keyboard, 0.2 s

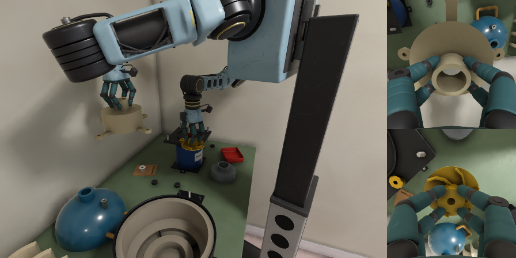R -5 359 715, 0 100 1, 54 1 -84, 14, tips 19 -15 129, 19 15 130, -19 16 130, -19 -17 130. L -261 197 679, 0 100 0, -46 0 -89, 30, tips 18 23 130, 19 -23 130, -19 -24 130, -19 24 130. Base. Camera 594, 0 40 91, 100 1 0

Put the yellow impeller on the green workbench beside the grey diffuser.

R> d21 f50 s15 q3 x13 L> x15
